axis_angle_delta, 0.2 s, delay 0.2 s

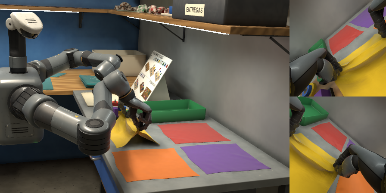R 498 -146 73, 0 0 -100, 100 -5 0, 0, tips 16 44 121, 24 50 125, 6 51 122, -14 43 56. L 505 42 68, 0 -1 -100, -100 5 0, 0, tips 14 -44 119, 23 -47 124, 6 -59 121, -14 -43 56. Base. Camera 21 -1466 549, 34 91 -24, 94 -34 5

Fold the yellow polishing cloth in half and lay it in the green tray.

right position: 0.0 0.0 0.4; rotation: -0.80 0.60 -0.07 0.1; thumb: 0.5 2.3 -1.2; index: -0.2 -1.9 -0.9; middle: 0.0 -0.8 -0.5; ring: 0.0 0.0 0.0
left position: 0.0 0.0 0.4; thumb: 0.6 -1.6 -0.8; index: -0.1 1.5 -0.8; middle: 0.0 0.4 -0.2; ring: 0.0 0.0 0.0
base: 0.0 0.0 0.0
